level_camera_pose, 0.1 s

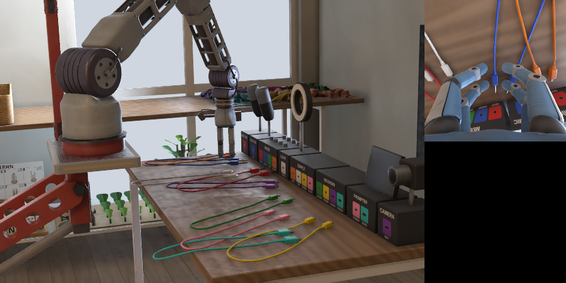R 31 483 2194, 0 100 1, 0 -1 100, 24, tips 18 -21 146, 18 20 147, -18 20 147, -18 -20 147. Base. Camera 527, -1 20 98, 100 3 0
R508621798500600501500499600024t500500500i500500500m500500500r500500500 B500500500

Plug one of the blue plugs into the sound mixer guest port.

R508622799500600501500499600024i500501500m500501500r500499500
